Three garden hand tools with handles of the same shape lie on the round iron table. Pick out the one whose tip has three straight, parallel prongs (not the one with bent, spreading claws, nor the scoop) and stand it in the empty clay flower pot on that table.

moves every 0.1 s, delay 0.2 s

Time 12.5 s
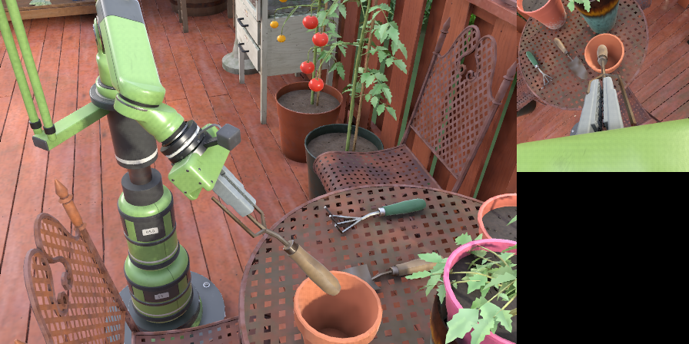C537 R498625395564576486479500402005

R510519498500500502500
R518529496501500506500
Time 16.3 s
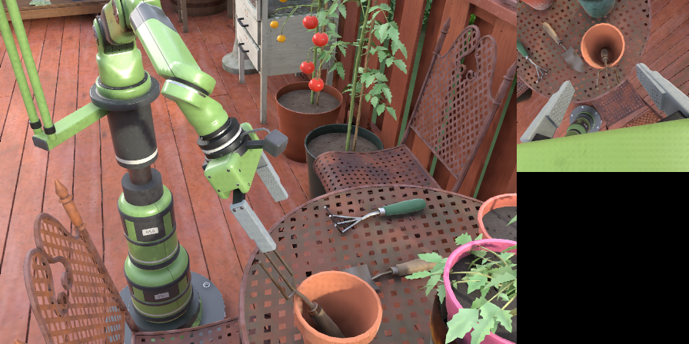C537 R505626393547587490480500402104

hold
hold
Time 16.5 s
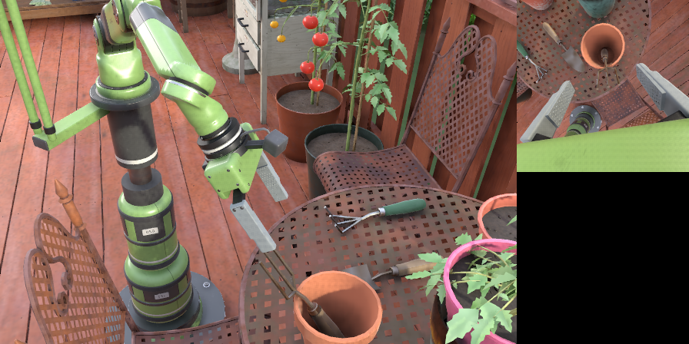C537 R505626393547587490480500402104

done
